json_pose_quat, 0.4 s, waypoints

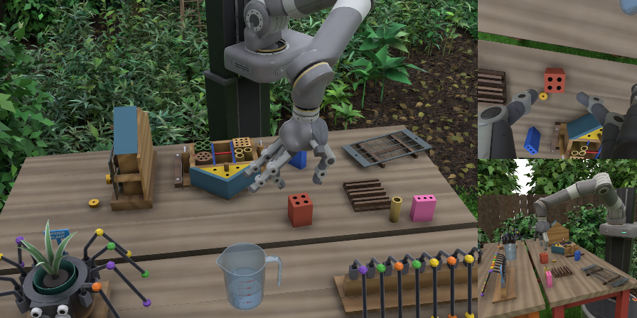R 548 -352 134, -3 -4 -100, -48 -88 5, 70, tips 0 -47 176, 30 124 157, 0 46 178, -30 125 157. Base. Camera 1219 -1091 863, -64 53 -56, 65 76 -4
{"arm": {"position": [0.548, -0.352, 0.134], "rotation": [0.022, 0.968, -0.249, -0.009], "gripper": 0.070, "thumb": [0.000, -0.047, 0.176], "index": [0.030, 0.124, 0.157], "middle": [0.000, 0.046, 0.178], "ring": [-0.030, 0.125, 0.157]}, "base": [0.000, 0.000, 0.000]}

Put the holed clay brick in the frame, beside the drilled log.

{"arm": {"position": [0.550, -0.352, 0.110], "rotation": [0.021, 0.969, -0.248, -0.005], "thumb": [0.000, -0.048, 0.176], "ring": [-0.030, 0.124, 0.158]}, "base": [0.000, 0.000, -0.001]}
